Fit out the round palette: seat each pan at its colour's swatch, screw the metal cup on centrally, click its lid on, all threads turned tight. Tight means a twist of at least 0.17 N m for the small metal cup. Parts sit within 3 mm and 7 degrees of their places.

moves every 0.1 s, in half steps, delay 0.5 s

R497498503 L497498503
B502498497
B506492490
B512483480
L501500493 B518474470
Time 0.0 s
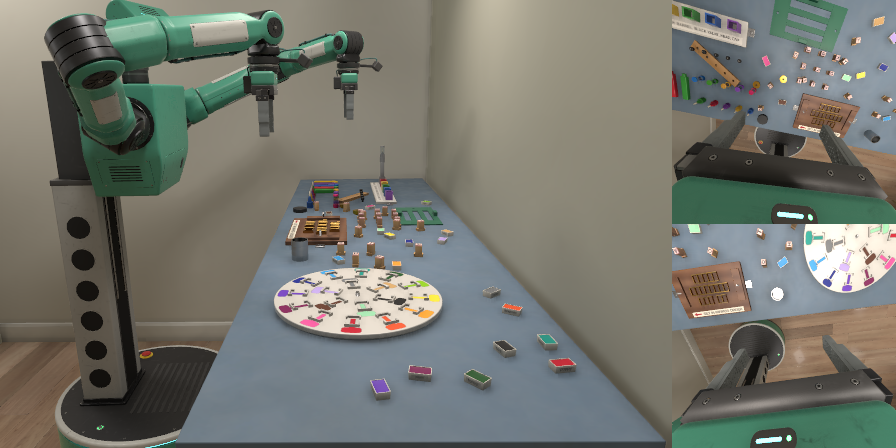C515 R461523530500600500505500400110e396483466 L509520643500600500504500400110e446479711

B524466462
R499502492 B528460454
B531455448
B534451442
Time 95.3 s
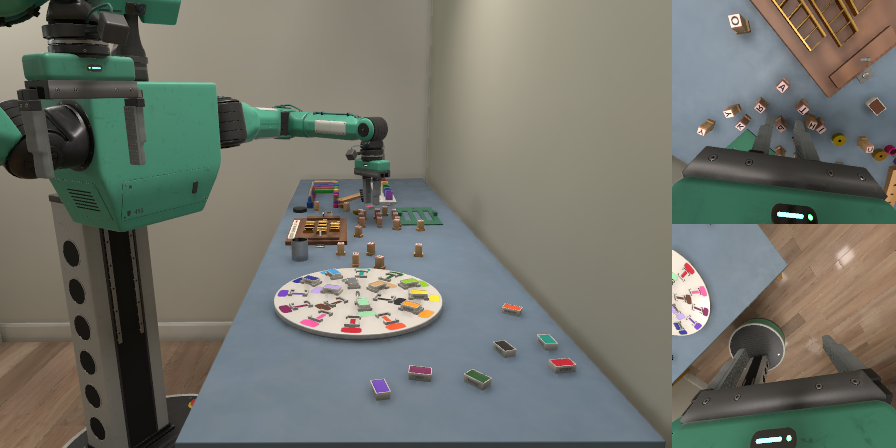C515 R427523398500600500448500415110e337483382 L526581618501600499441502581029e454525675

L503504585e486504501
L503508561
L501512538
L500516518
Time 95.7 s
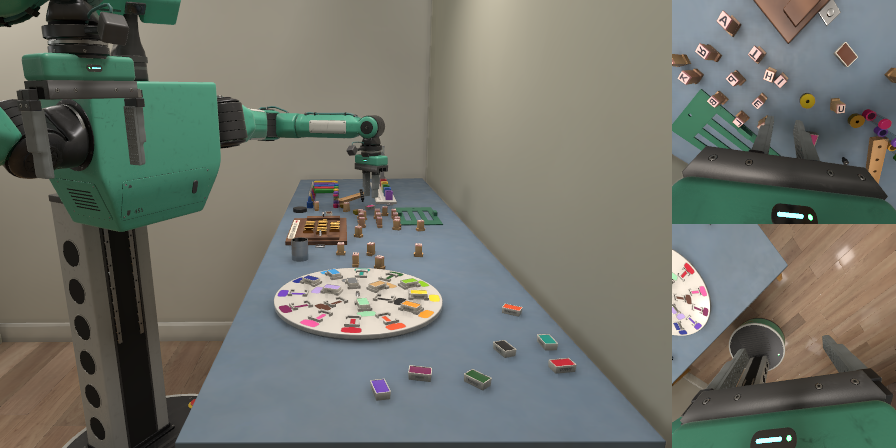C515 R427523398500600500448500415110e337483382 L528581646501600498441502581029e440527678

L498516506
L497512500
L498506499
hold
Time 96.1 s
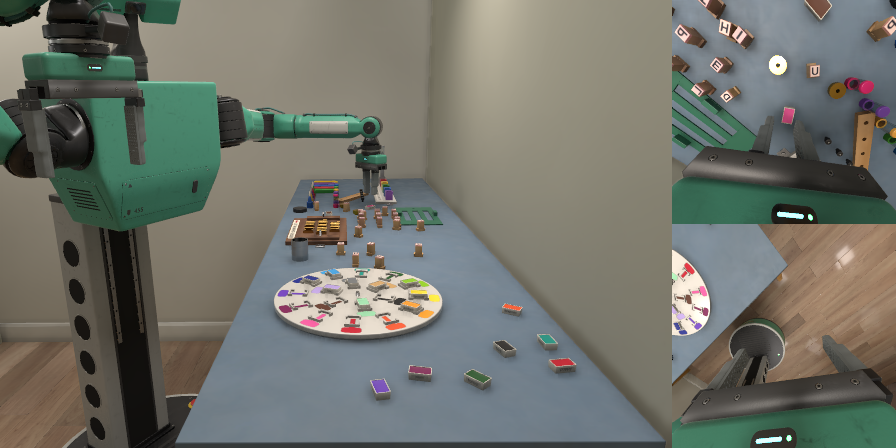C515 R427523398500600500448500415110e337483382 L529583663500600498442502581029e436528678

hold
hold
hold
hold
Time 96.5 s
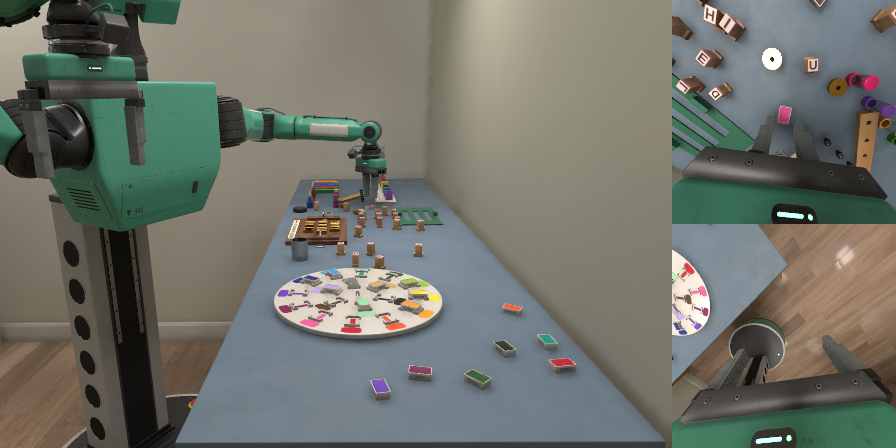C515 R427523398500600500448500415110e337483382 L529587665500600498442501581029e436527678

L495498496
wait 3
L499510502501500498500
L499524502
L497528500
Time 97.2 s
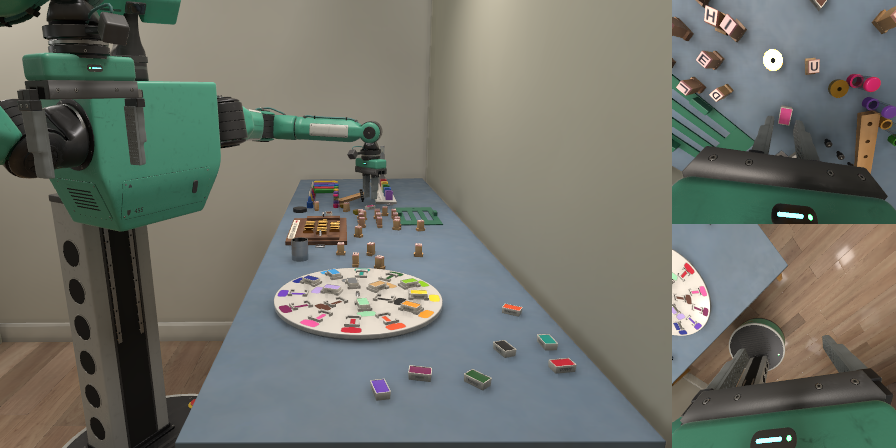C515 R427523398500600500448500415110e337483382 L529587664500600499442501581029e436527678

L497526500e503504500
L497520500e503506500
L497512500e504508498
hold
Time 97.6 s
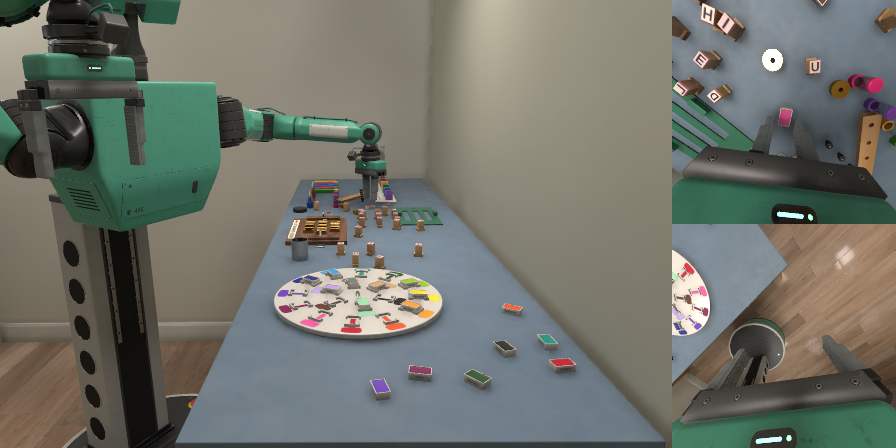C515 R427523398500600500448500415110e337483382 L529589664501600499442501581029e436527678

hold
hold
L498498499500500500484
hold
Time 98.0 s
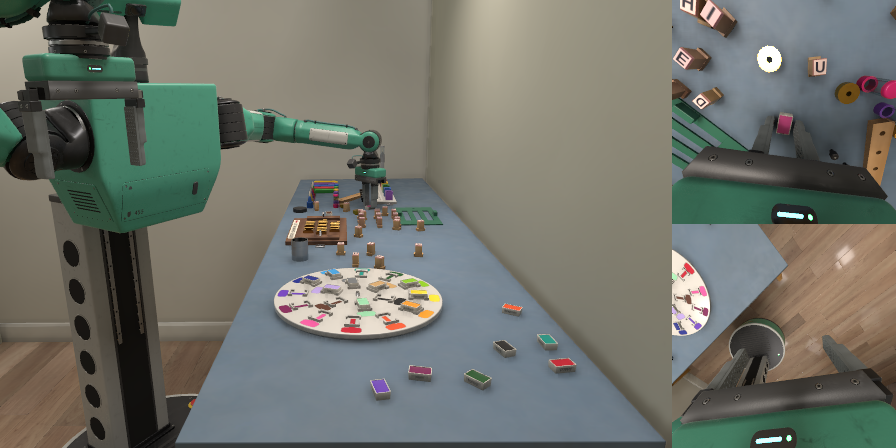C515 R427523398500600500448500415110e337483382 L529595664501600499442501581029e436529678

hold
hold
hold
L497498500501500498493
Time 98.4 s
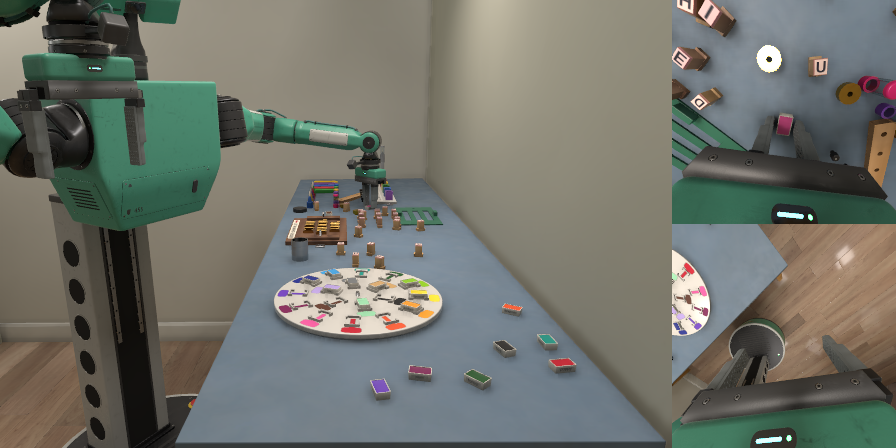C515 R427523398500600500448500415110e337483382 L529595664501600499442501581025e436529678

L497498500501500498504
hold
hold
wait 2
L497484500
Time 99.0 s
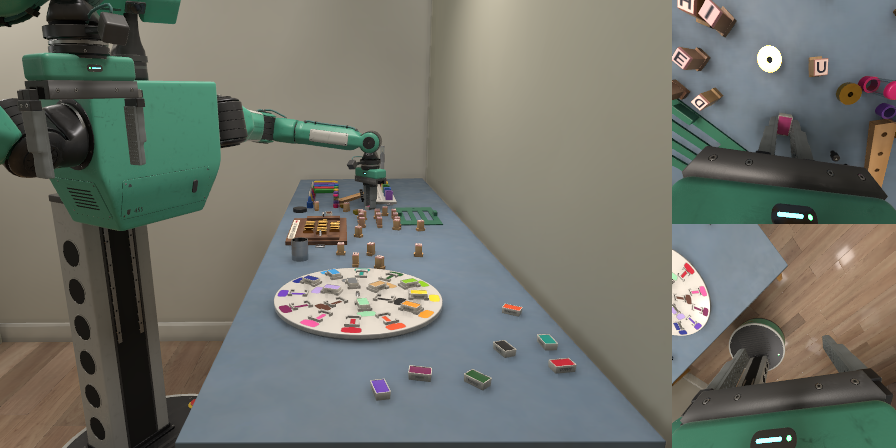C515 R427523398500600500448500415110e337483382 L529595664501600500442501581018e436529678

L498466499
L498444496
L496430483e503498500
L487442441499498502500e506500500
L480464401499496502500e511498499
L479482381502496501500e520498499
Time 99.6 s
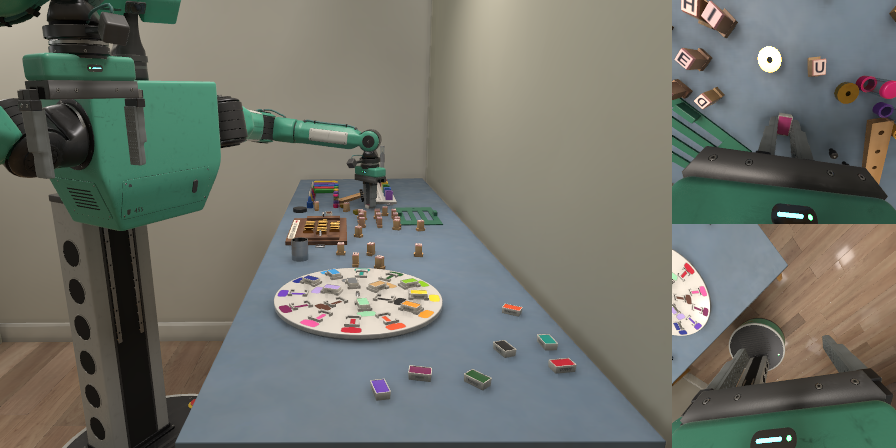C515 R427523398500600500448500415110e337483382 L528593664501600500442501581018e436528678

L477494377500494500500e530494497
L477498374499494502500e538496496
L476498375499494502500e549498492
L477498374e559494490
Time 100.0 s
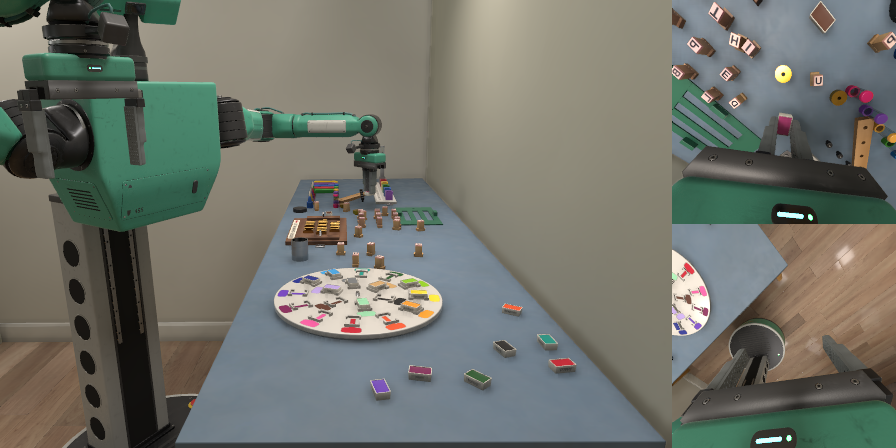C515 R427523399500600500448500415110e337483382 L527581655501600499441501581018e436528678

L477500374499496502500e571490485
L477500374499494502500e582488479
L479500375498494499500e593484470
L477500377500496500500
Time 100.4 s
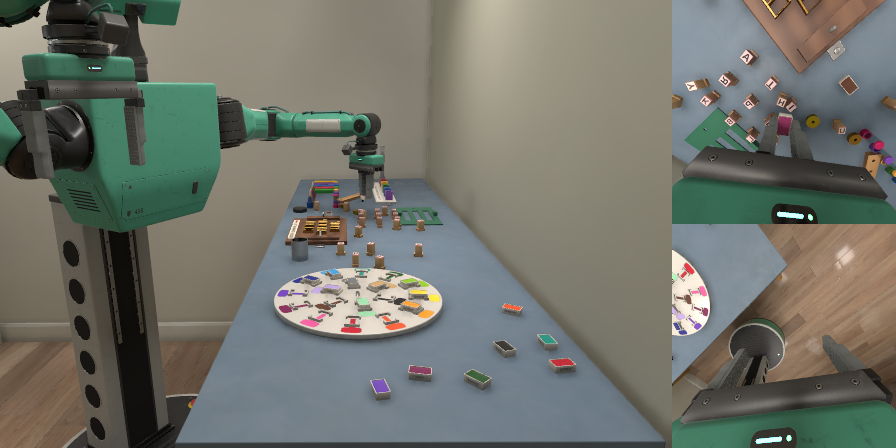C515 R427523398500600500448500415110e337483382 L523579628501600500437500578018e442527677

L476498375499496502500
L477496374499494502500
L477498377498494499500
L477500377498496499500
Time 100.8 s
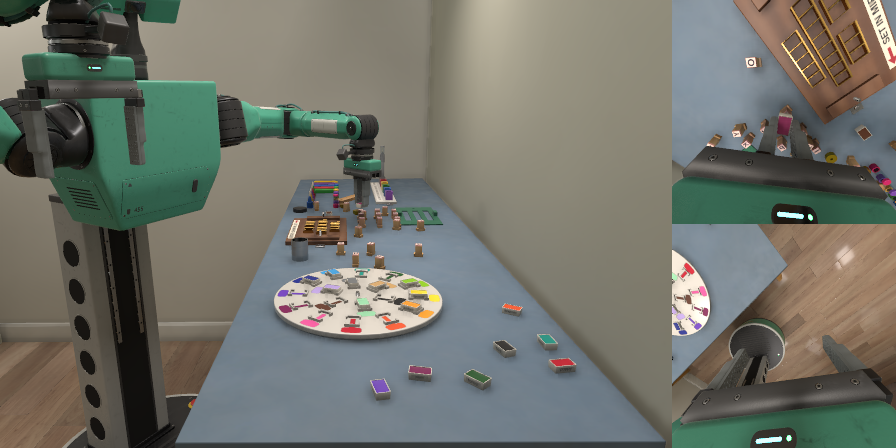C515 R427524398500600500448500415110e337483382 L518579597501600500434501575018e462524672

L477498377499496502500e609476396
L477498377499494502500e603474385
L479498378498494499500e592478373
L479500378498494499500e580486368
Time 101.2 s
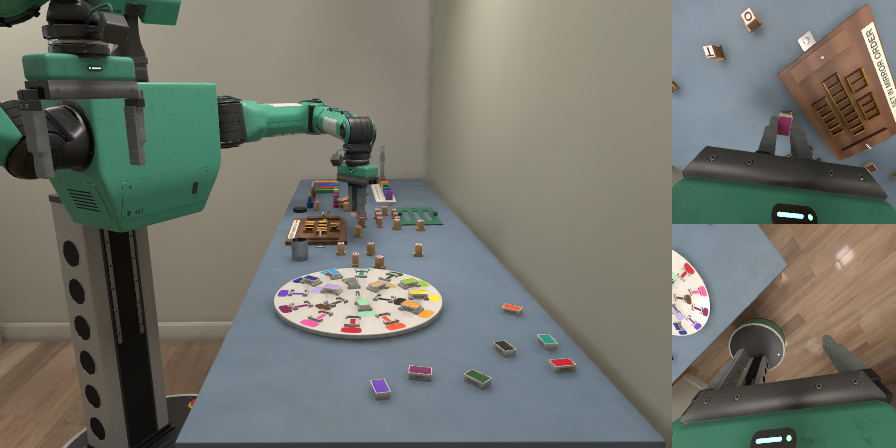C515 R427523398500600500448500415110e337483382 L513579572500600500432500573018e481520663

L479498378e567486368
L479498378499496502500
L479498378500494500500
L478498380498494499500
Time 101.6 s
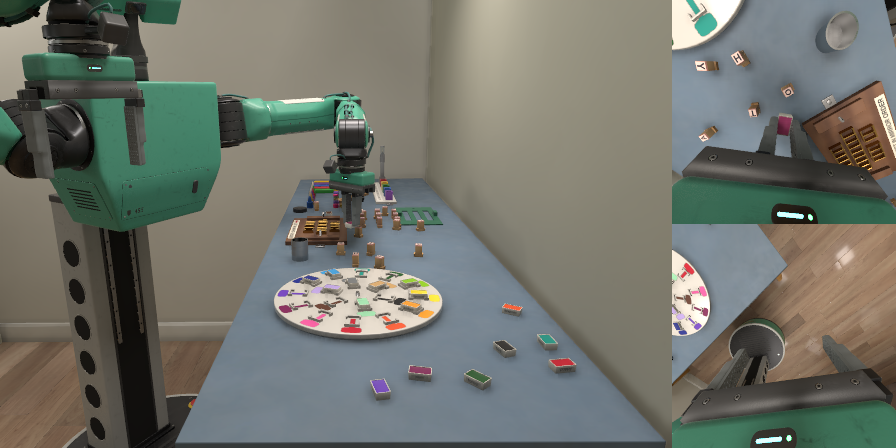C515 R427524398500600500448500415110e337483382 L509579544500600500429500570018e506515640

L479498378498496499500e520498364
L479498378498496499500e511496366
L480498377497494500500e501500374
L480500377497494500500e491504373
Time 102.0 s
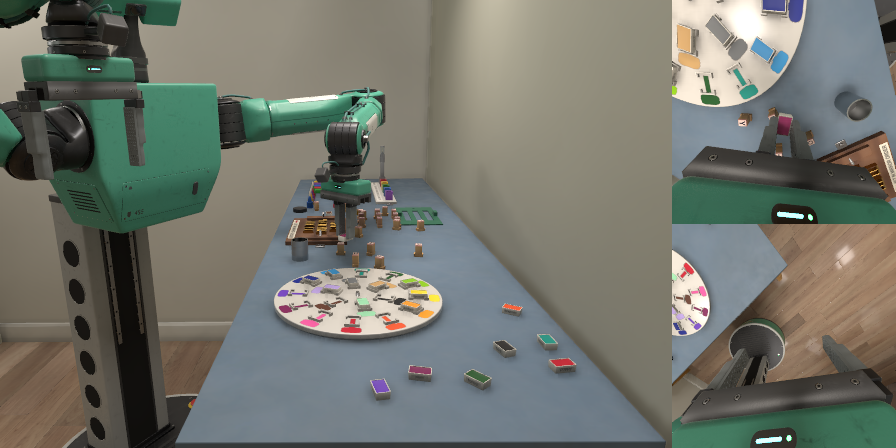C515 R427524398500600500448500415110e337484382 L504579516500600500426500567018e521512611

L480500379498496499500e483506376
L482498381498496499500e476508384
L482500384498494499500e470512389
L485508402e468510406
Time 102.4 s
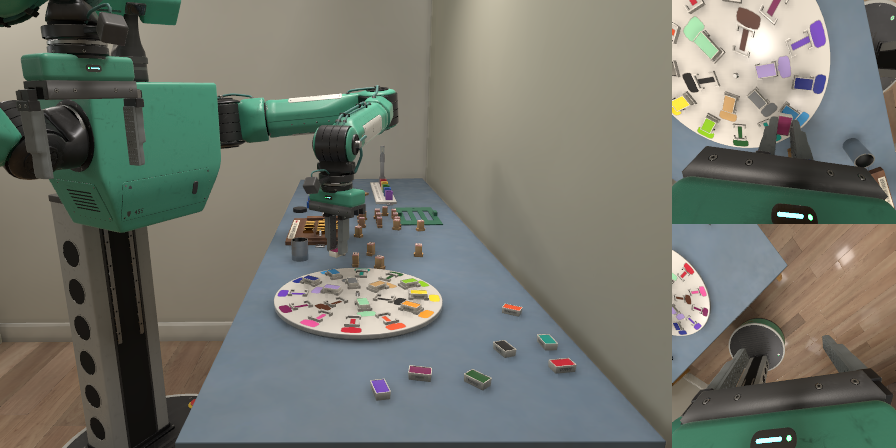C515 R427524398500600500448500415110e337483382 L499579485500600500423500564018e527511573

L489516424497498500500
L495524454497498500500
L500528479498498499500
L501526496
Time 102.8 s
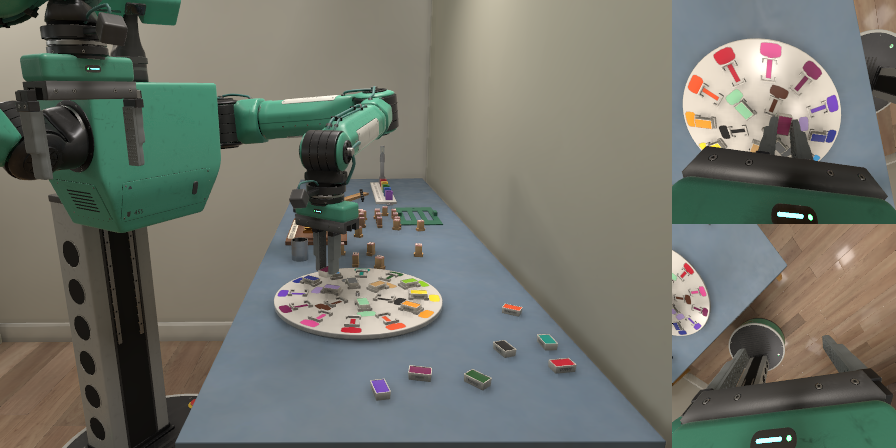C515 R427523398500600500448500415110e337484382 L495579461500600500421500561018e523512552

L502520501
L502512504
L500506503
hold
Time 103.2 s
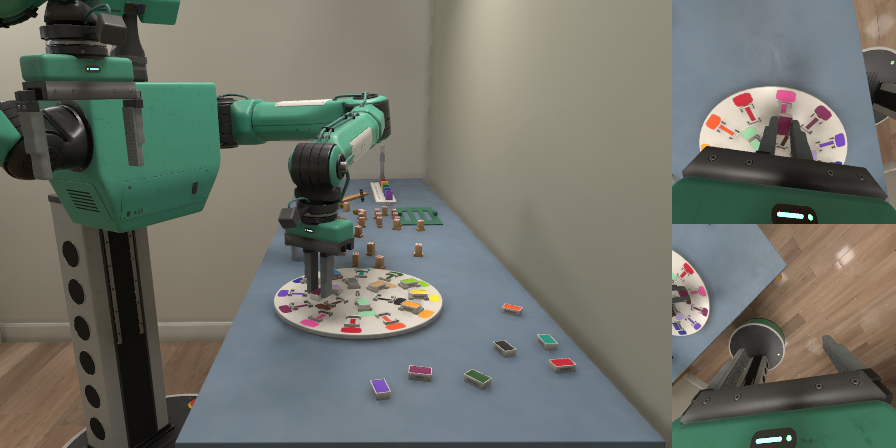C515 R427524398500600500448500415110e337483382 L492584446500600500420500560018e517515536

hold
hold
hold
hold
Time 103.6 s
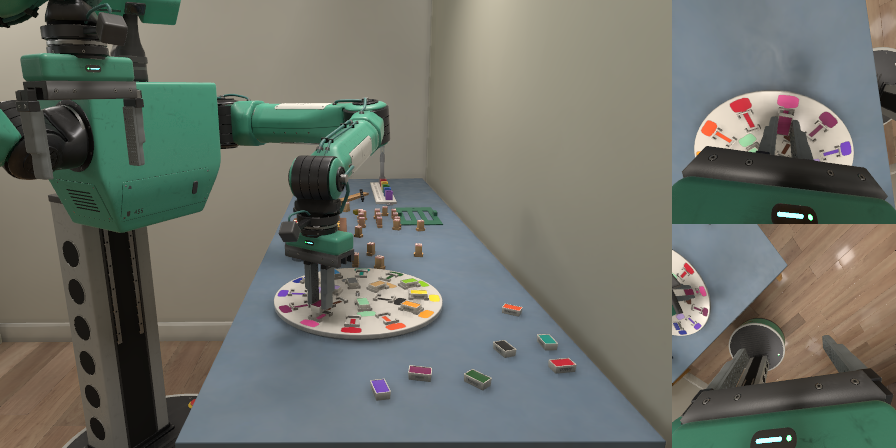C515 R427524398500600500448500415110e337483382 L492588445500600499420501559018e517518534

L502498507
hold
hold
hold
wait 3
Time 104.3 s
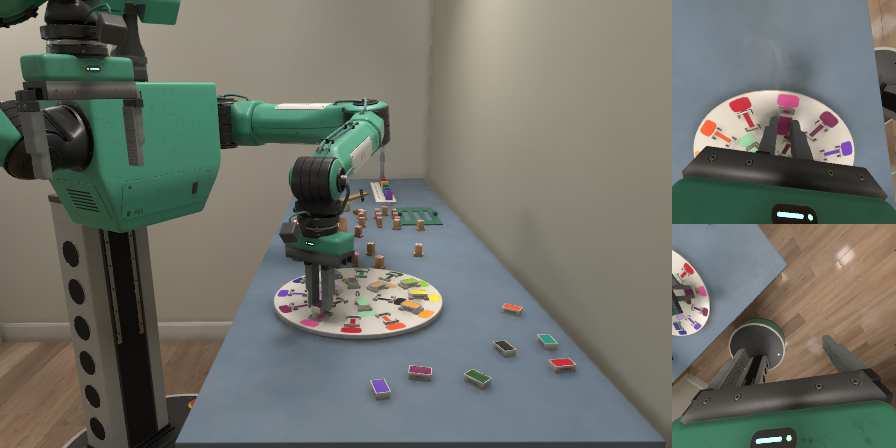C515 R427524398500600500448500415110e337483382 L493588446500600499420501559018e517519535

L496504502
L496510502
L496510502
L499510502
L500508503
L500506503499500502511
hold
